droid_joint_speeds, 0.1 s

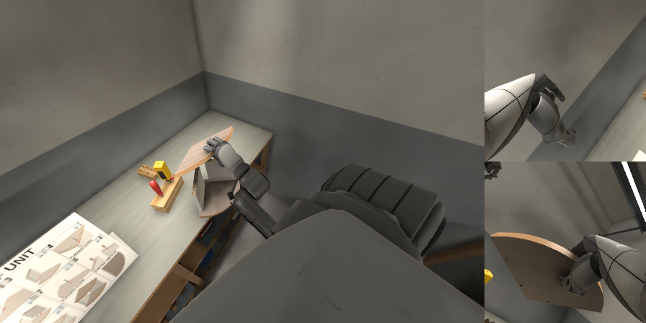R joints -17 5 -8 127 -15 -5 10, 535 -271 348, 93 -2 -37, 36 15 92, 12, tips 16 34 134, 28 62 136, 6 63 135, -11 64 131. L joints 38 36 -22 122 11 -89 35, 691 254 467, 42 13 -90, -91 9 -41, 42, tips 12 -11 131, 16 -91 132, 7 -47 80, -11 -44 71. Torso joints 931. Base. Head -43 49. Camera 112 -53 806, 48 -44 -75, -68 -74 0

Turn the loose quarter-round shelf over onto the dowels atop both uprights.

[-0.34, -0.13, 0.10, -0.56, 0.21, 1.61, -0.25, 1.00, 0.000, 0.000, 0.000, 0.000, 0.000, 0.000, 0.000, 0.000, 0.000, 0.000, 0.000, 0.000, 0.00, 0.00, 0.00, 0.00, 0.00, 0.00, 0.00, 0.59, 0.000, 0.000, 0.000, 0.000, 0.000, 0.000, 0.000, 0.000, 0.000, 0.000, 0.000, 0.000, 0.000, 0.000, 0.000, 0.00, 0.00, 0.00]
